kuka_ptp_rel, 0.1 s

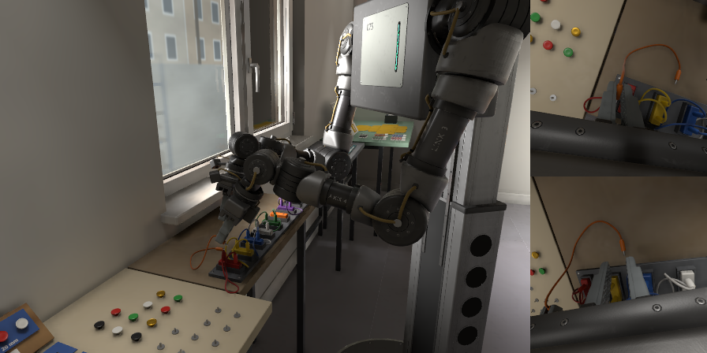R joints 10 -2 -18 103 9 -95 43, 512 -134 845, 30 9 -95, -51 -83 -24, 22. L joints 14 -2 -37 97 12 -80 0, 531 22 853, 48 -17 -86, -43 -90 -5, 8. Torso joints 833. Base. Camera 560 850 1235, -16 -95 -27, -98 17 -2

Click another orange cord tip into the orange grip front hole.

R: PTP_REL {A1 0.09, A2 0.25, A3 -0.49, A4 0.03, A5 0.13, A6 -0.09, A7 0.60}
L: PTP_REL {A1 -0.07, A2 -0.05, A3 0.16, A4 0.02, A5 -0.09, A6 0.04, A7 -0.06}
L: GRIP(0.3)
SET_base({forward 0.0, left 0.0, turn_left -0.08})
